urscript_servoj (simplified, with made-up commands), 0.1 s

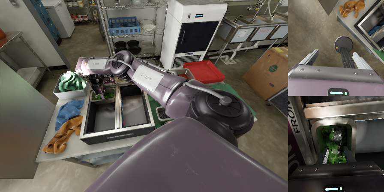R joints 85 8 -126 30 -65 28 67, 653 -213 118, 0 0 -100, -80 60 0, 48. L joints 1 146 32 114 -82 62 137, 365 253 535, 0 0 -100, 0 -100 0, 110. Torso joints 925. Base. Head -47 52. Camera 108 -54 730, 42 -45 -79, -73 -68 0
right: servoj([1.4881, 0.1317, -2.1983, 0.5178, -1.1371, 0.4941, 1.1639])
right: rq_move(144)
left: servoj([0.0098, 2.5544, 0.5664, 1.9980, -1.4229, 1.0839, 2.3929])
left: rq_move(0)
set_torso([0.925])
set_base([0.000, 0.000, 0.0000])
set_head([-0.8180, 0.9011])

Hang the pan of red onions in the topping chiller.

right: servoj([1.5120, 0.1564, -2.1761, 0.5627, -1.1535, 0.4720, 1.1665])
left: servoj([0.0097, 2.5541, 0.5669, 1.9984, -1.4226, 1.0837, 2.3938])
set_base([0.000, 0.000, 0.0003])
